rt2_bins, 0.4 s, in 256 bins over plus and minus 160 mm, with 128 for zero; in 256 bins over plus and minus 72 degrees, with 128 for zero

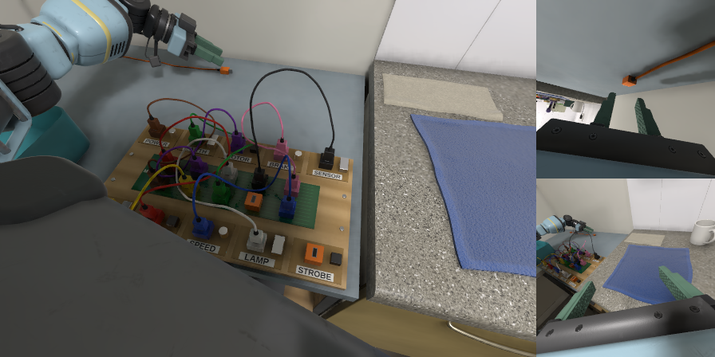R 413 -353 1100, 59 70 -40, 77 -64 1, 110. L 693 452 910, 50 -63 -59, 78 62 0, 35. Base. Head 28 55. Camera 190 34 1262, 51 27 -82, 47 -88 0

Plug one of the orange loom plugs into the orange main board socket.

0 128 128 128 128 128 128 0 132 124 109 128 128 128 175 128 128 128 128 128
